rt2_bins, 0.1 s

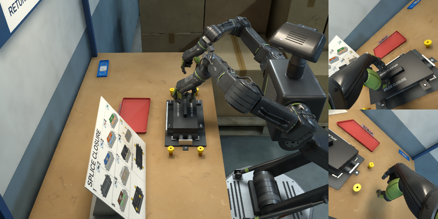R 429 -264 108, 0 0 -100, 100 1 0, 23, tips 15 20 124, 15 73 126, 6 43 74, -10 40 66, -22 39 59. L 458 -4 128, 0 0 -100, -100 0 0, 32, tips 15 -23 124, 24 -71 125, 6 -71 125, -10 -40 66, -22 -39 60. Base. Camera 490 1133 996, 4 -78 -63, -100 -3 -2

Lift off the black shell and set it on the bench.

0 128 128 128 128 128 128 194 128 128 128 128 128 128 128 128 128 128 128 128 128 128 128 127 128 120 128 128 128 168 128 128 128 128 128 128 128 128 128 128 128 128 128 128 128 128 128 128
